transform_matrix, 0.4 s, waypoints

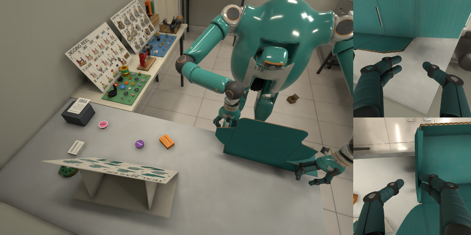R 462 -137 872, 5 3 -100, -1 100 3, 32, tips 0 -26 145, 12 22 146, -12 25 147. L 578 212 825, 21 -33 -92, 7 94 -32, 44, tips 0 31 145, 12 -30 146, -12 -30 147. Base. Camera 1007 -166 1580, -60 -23 -77, -32 95 -4
right matrix: -0.999 -0.007 0.053 0.462 -0.005 1.000 0.030 -0.137 -0.053 0.030 -0.998 0.872; gripper: 0.032; thumb: 0.000 -0.026 0.145; index: 0.012 0.022 0.146; middle: -0.012 0.025 0.147
left matrix: -0.976 0.067 0.207 0.578 -0.005 0.944 -0.329 0.212 -0.217 -0.322 -0.921 0.825; gripper: 0.044; thumb: 0.000 0.031 0.145; index: 0.012 -0.030 0.146; middle: -0.012 -0.030 0.147
base: 0.000 0.000 0.000

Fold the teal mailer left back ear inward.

right matrix: -0.998 -0.004 0.057 0.462 -0.004 1.000 0.005 -0.138 -0.057 0.005 -0.998 0.865; gripper: 0.049; thumb: 0.000 -0.034 0.145; index: 0.012 0.047 0.149; middle: -0.012 0.033 0.147
left matrix: -0.976 0.066 0.207 0.579 -0.005 0.944 -0.328 0.212 -0.217 -0.322 -0.922 0.825; index: 0.012 -0.031 0.147
